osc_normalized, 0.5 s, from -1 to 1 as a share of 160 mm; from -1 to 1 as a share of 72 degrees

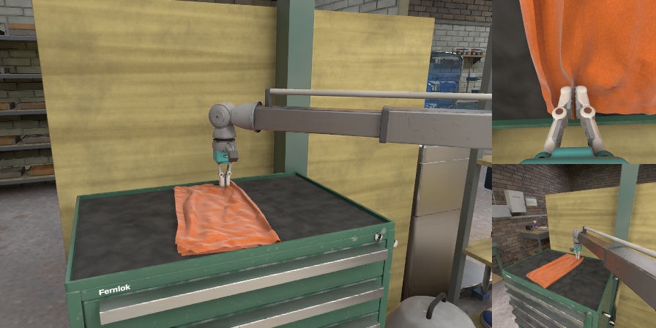R 943 584 984, 1 0 -100, 22 98 0, 2. Camera 56 1113 1306, 80 -55 -25, -56 -83 0

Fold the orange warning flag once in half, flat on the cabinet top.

[0.001, 0.001, 0.082, 0.000, 0.000, 0.000, 0.99]
